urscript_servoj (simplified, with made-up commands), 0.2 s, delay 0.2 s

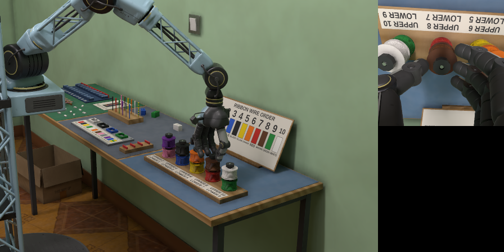R joints 66 52 30 89 -33 48 -121, 578 -541 121, 0 -1 -100, -13 99 -1, 39, tips 0 -32 176, 30 29 178, 0 30 178, -30 29 178. Torso joints 523. Base. Camera -384 -2140 821, 45 84 -31, 88 -47 1
servoj([1.1509, 0.9090, 0.5274, 1.5458, -0.5679, 0.8390, -2.1055])
rq_move(190)
set_thumb([0.000, -0.032, 0.176])
set_index([0.030, 0.029, 0.178])
set_middle([0.000, 0.030, 0.178])
set_ring([-0.030, 0.029, 0.178])
set_torso([0.523])
set_base([0.000, 0.000, 0.0000])

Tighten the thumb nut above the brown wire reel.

servoj([1.1639, 0.9168, 0.5494, 1.5437, -0.5897, 0.8466, -2.2001])
rq_move(192)
set_thumb([0.000, -0.030, 0.176])
set_middle([0.000, 0.029, 0.178])
set_base([0.000, 0.000, -0.0002])
